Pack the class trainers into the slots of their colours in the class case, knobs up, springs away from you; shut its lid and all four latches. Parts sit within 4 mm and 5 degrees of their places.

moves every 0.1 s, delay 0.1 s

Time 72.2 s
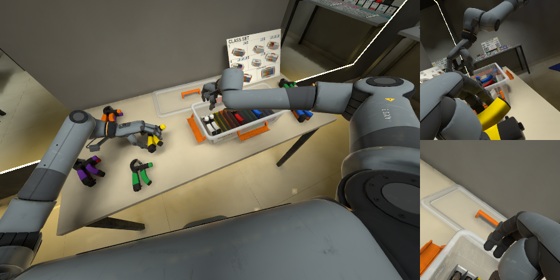C556 R497614380482598500464494593044t517516624i526577624m506577625r487540566e591555311 L443626335559580493426550455053t516488624i527416625m506420625r487458557e396600242

R459453512484515519500e476491514 L522483545503501479500
R460457511485514519500e474491514 L522483545502501480500
R465471507488512516500 L522484542502501481500
R470488503491509512500 L521486537502501483500t504466492r500499499
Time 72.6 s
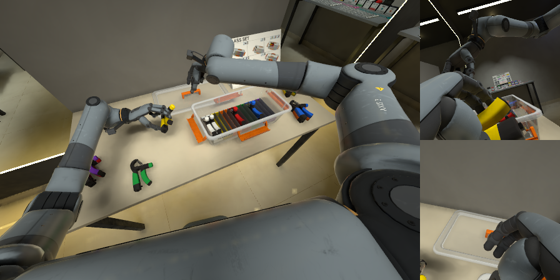C556 R478597384454588485484508598044t517516624i526577624m506577625r487540567e581553317 L454619354581558493444572459053t516488624i527416625m506420624r487458557e410600264

R478504500495505506500 L515491526502501488500
R486511498 L509494516501500493500
R494509497 L503498507
hold
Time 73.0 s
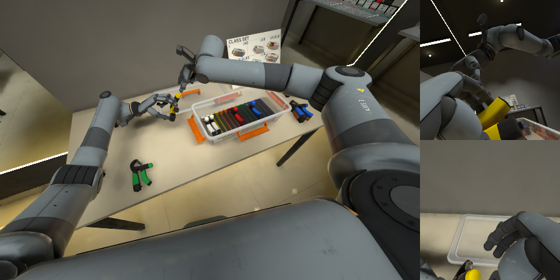C556 R471600384449584483488512599044t517516624i526577624m506577625r487540567e576557318 L459616363588548493454579460053t516487624i527416625m506420625r486457556e417595274

L499499498
hold
R500500500 L500500500
R499501500t500503500i500498500m500497500
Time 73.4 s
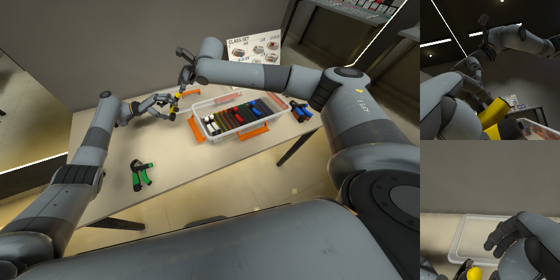C556 R471600384449584484488512599044t517516624i526577624m506577625r487540567e576557318 L458616362587548493453579460052t516487624i527416625m506420624r486457556e416595274

R497506498501500500500t500505500i500495500m500495500
R494512496502501500500t500505500m500495500
R489518496503501500500t500504500i500495500m500495500
R487522496t500504500i500496500m500495500
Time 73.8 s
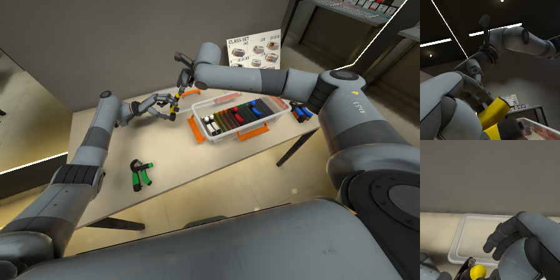C556 R468605383449585486489509599034t517521624i526572624m506571625r487540567e574560318 L458615363587548493453579460052t516487624i527416625m506420625r486457556e416595274

R488521496t500504500i500496500m500495500e490509502
R490518497t500504500i500496500m500495500
R494509498t500504500i500496500m500495500
R499503499t500504500i500496500m500495500
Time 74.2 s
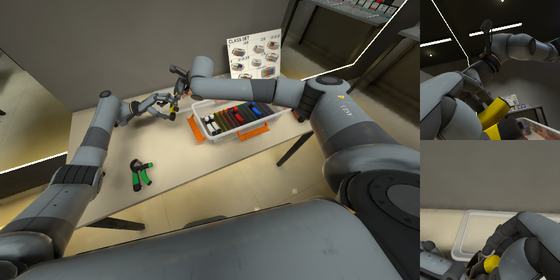C556 R464612381449585487489509599024t517526624i525567624m506565625r487540567e571563319 L458615362587548493453579460052t517487624i527416625m506420625r486457556e416595274

Rt500504500i500496500m500495500
Rt500505500i500496500m500499500
Rt499500500i500495500
Ri500495500m500500499
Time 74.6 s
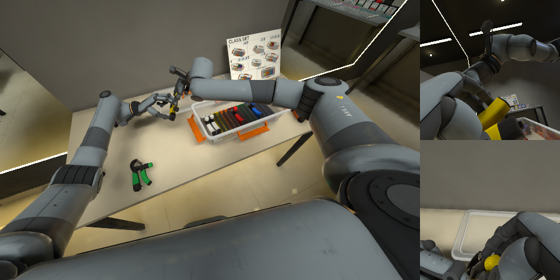C556 R464612382449585487489509599019t517528624i525563625m506563625r487540567e571563319 L458615363587548493453579460052t517488624i527416625m506420625r486457556e416595274

Rt500508498i500498499m500495498
Rt502522494i499493497m500489496r500500498
Rt504532488i499488495m500485494r500500497
hold
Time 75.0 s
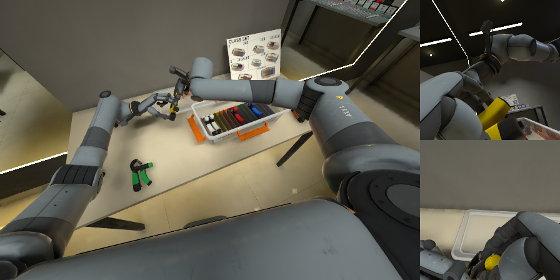C556 R464612381449585487489509599015t517530624i525561624m506562625r487540565e571563319 L458615363587548493453579460052t517488624i527416625m506420625r486457556e416595274

Rt504531487i499486495m500484493r500500497
Rt504532486i499485494m500483492r500500497
Rr500500497 Lt501474495i500511499m500511497
Rr500500497 Lt500491499i500504500m500504499
R500499500 L501498500t501500500i500500501m500499500
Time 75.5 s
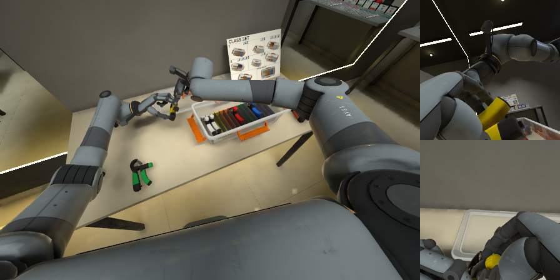C556 R464612381449585487489509599014t517531623i525561624m506562625r487540561e571563319 L458615363587548493453579460055t517489624i527415625m506420625r486457556e416595274

Rr500501497 L501497500t501498500i500500501
R499498500501501499500 L500496499t501496500i500500499m500499500
R499497500 L495495499t501496500i500499499m500498500
Rr500501499 L490492500t501500500i500496500m500495500r500501502
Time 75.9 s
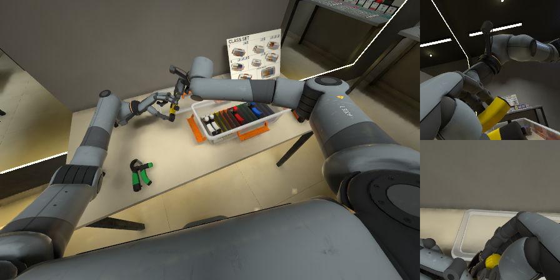C556 R464611381450585487490509599014t517531623i525561624m506563625r487541558e571563319 L458614363587548493453579460063t516495623i527413625m506418625r486457556e416595274

R500498500 L481488501t502506500i501490500m500490500r500501505
R502498500 L474487499500500502500t502512500i501485500m500486500r500501505
R509497502501498497500 L473495488499500506500t500515499m500484500r500501505
R517497505502495494500 L474504476499499511500t500509499i501492498r500501505e473508471
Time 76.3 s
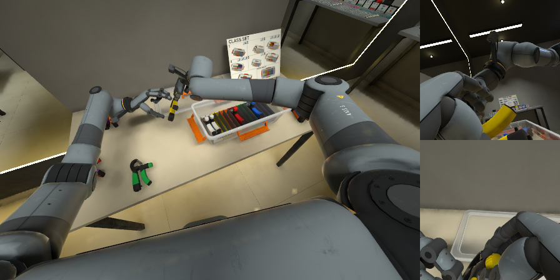C556 R465611382450586487490509599014t517531623i525561624m506563625r487542557e571562318 L449609362586550493452578460086t518504623i529398625m506405625r487458561e411593272

R527496508503492490500 L478515463499498517500i500498499r500501504e467513455
R537496510503490486500 L482522454498498521500i500499500m500498500r500501503e467513446
R543495512503489484500 L483526449497499522500e469508444
R545496513503488483500 L484526449497499522500e472500446
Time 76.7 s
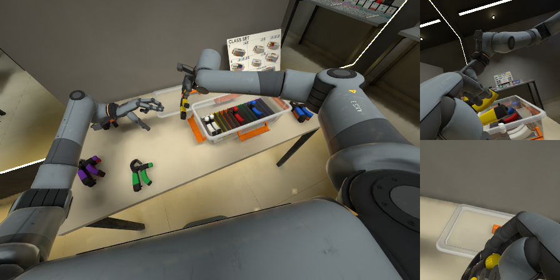C556 R479610386468594486478507597014t517531623i525561624m506563625r487542557e577554318 L440618345570571494434561457096t517510623i529397625m506397625r487460566e397598250

R545496513503488483500 L484526451498498522500
R544498512503489483500 L484527451498498523500
R539501507503490485500 L484527450498499523500
R532504502502492489500 L485527451498499522500
